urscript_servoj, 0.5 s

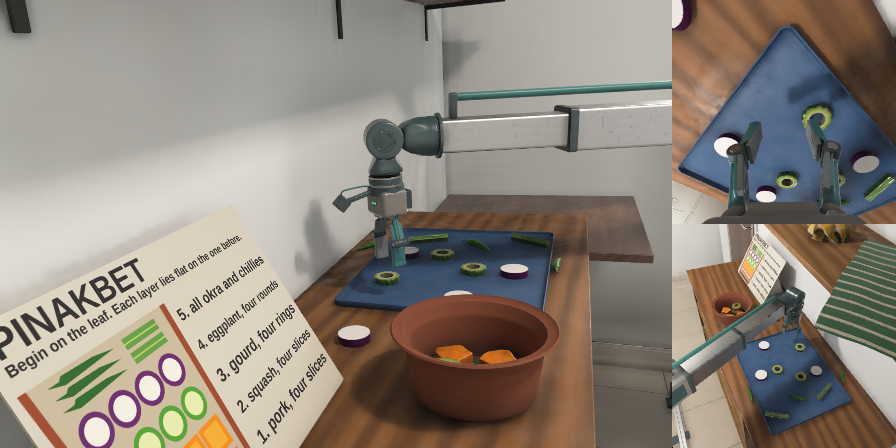R joints 59 91 212 212 0 -92 -21, 501 -758 80, 0 1 -100, -62 -79 -1, 57. Torso joints 657. Base. Camera 1489 -303 447, -84 -48 -26, -48 87 -8
servoj([1.0352, 1.5941, 0.212, 0.212, 0.0037, -1.5991, -0.3717])
rq_move(103)
set_torso([0.657])
set_base([0.000, 0.000, 0.0000])

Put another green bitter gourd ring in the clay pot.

servoj([1.1004, 1.5757, 0.214, 0.214, -0.0004, -1.5801, -0.4367])
set_base([0.000, 0.000, 0.0001])
